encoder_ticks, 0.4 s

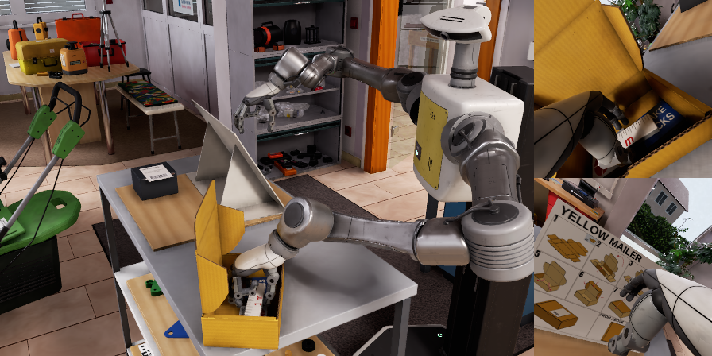R joints 66 79 -53 135 62 -74 68, 575 -235 207, 7 1 -100, 99 14 7, 74, tips 11 6 134, 26 97 136, 7 96 135, -11 43 71. L joints 39 85 -54 122 48 -51 56, 592 403 30, 2 0 -100, -99 11 -2, 42, tips 14 -21 134, 25 -80 136, 7 -80 136, -11 -43 71. Torso joints 665. Base. Camera 572 1304 692, -2 -92 -39, -100 3 -2
2797,2949,1441,3588,2751,1204,2820,74,11,6,134,26,97,136,7,96,135,-11,43,71,2493,3012,1431,3438,2597,1471,2683,42,14,-21,134,25,-80,136,7,-80,136,-11,-43,71,665,0,0,2048

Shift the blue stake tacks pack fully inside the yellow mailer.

2796,2950,1442,3589,2750,1205,2821,75,12,6,134,26,97,136,7,96,135,-11,44,71,2524,3040,1446,3457,2655,1453,2668,42,14,-21,134,25,-80,136,6,-79,136,-11,-43,71,665,0,0,2048
